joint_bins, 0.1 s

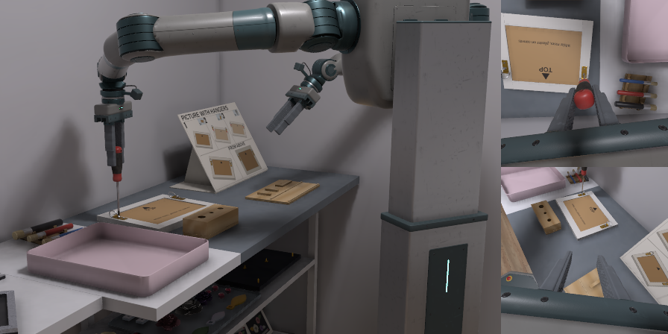R joints 85 22 -107 109 81 -29 -2, 517 135 244, -1 71 -71, 100 0 -1, 50. L joints 66 84 -81 90 -93 74 52, 470 663 192, 0 0 -100, -72 70 0, 33. Torso joints 876. Base. Camera -1403 1071 580, 89 -40 -21, -40 -91 0

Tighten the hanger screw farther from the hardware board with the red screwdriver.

128 128 128 128 128 128 128 100 129 128 127 128 128 128 171 1 128 128 128 128
